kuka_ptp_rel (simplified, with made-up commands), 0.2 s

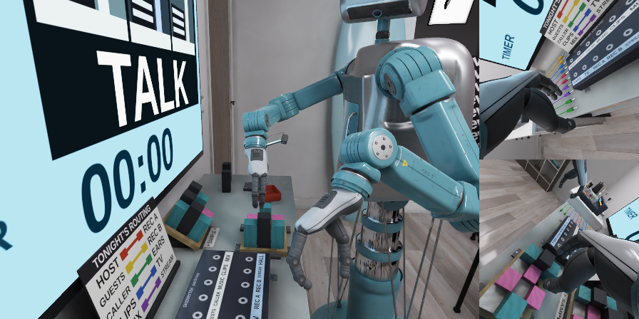R joints 72 -6 -86 73 75 -54 -16, 393 188 147, -1 -1 -100, -2 100 -1, 60, tips 15 10 124, 21 84 125, 5 85 125. L joints -20 23 45 134 19 -86 -2, 266 542 165, -14 32 -94, -92 -40 0, 58, tips 15 -10 124, 21 -83 125, 4 -84 125. Torso joints 337. Base. Camera 344 987 482, 13 -95 -27, -99 -13 -1

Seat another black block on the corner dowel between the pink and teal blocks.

R: PTP_REL {A1 1.18, A2 7.19, A3 -0.64, A4 6.00, A5 1.23, A6 0.88, A7 -1.71}
R: GRIP(58.4)
L: PTP_REL {A1 -0.04, A2 -0.01, A3 0.12, A4 -0.04, A5 0.12, A6 0.05, A7 -0.06}
